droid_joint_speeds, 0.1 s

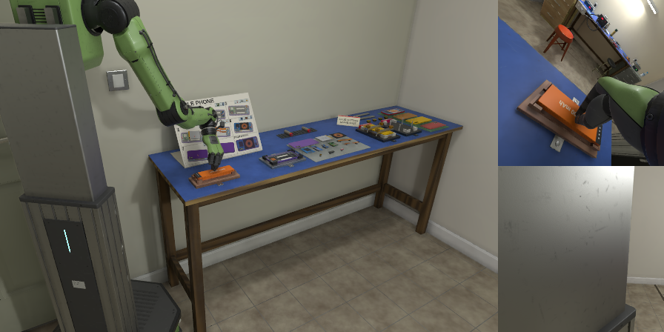R joints 8 19 66 -106 130, 312 -374 53, -9 15 -99, -78 -62 -3, 0, tips 14 40 124, 17 50 125, 6 44 68, -10 41 61. Torso joints 938. Base. Camera -1013 -715 722, 89 13 -44, 15 -99 1

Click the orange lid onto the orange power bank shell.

[-0.13, 0.04, 0.41, -0.28, 0.01, 1.00, 0.006, 0.017, 0.008, 0.006, -0.012, 0.009, 0.000, 0.000, 0.000, 0.000, 0.000, 0.000, 0.001, 0.000, 0.000, 0.00]
